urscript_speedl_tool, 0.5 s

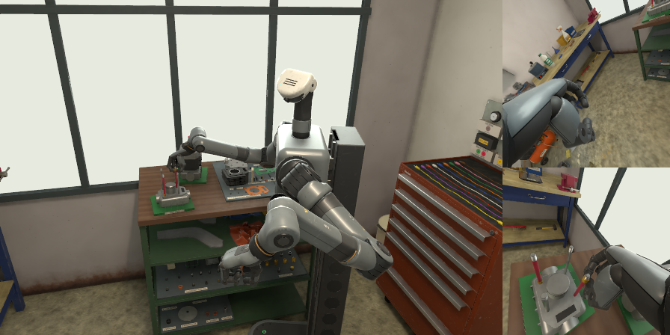R -351 814 1638, -9 95 -28, -85 7 52, 0, tips 15 44 105, 24 50 107, 6 44 66, -13 42 59. L -19 672 739, 0 100 0, 97 0 -25, 10, tips 18 -28 107, 26 -65 109, 6 -44 75, -13 -40 67. Camera 957, 1 43 90, 100 -2 0

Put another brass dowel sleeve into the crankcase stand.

speedl(in_tool([-0.002, 0.002, -0.003, 0.00, 0.00, 0.00]), a=5) # right
rq_move(223) # right
set_thumb([-0.002, -0.021, 0.002]) # right
set_index([0.000, 0.021, 0.005]) # right
set_middle([0.000, 0.001, 0.010]) # right
set_ring([0.001, 0.001, 0.010]) # right
speedl(in_tool([0.001, -0.003, 0.000, 0.00, 0.00, 0.00]), a=5) # left
rq_move(228) # left
set_thumb([0.000, 0.000, 0.000]) # left
set_index([0.000, 0.000, 0.000]) # left
set_middle([0.000, 0.000, 0.000]) # left
set_ring([0.000, 0.000, 0.000]) # left
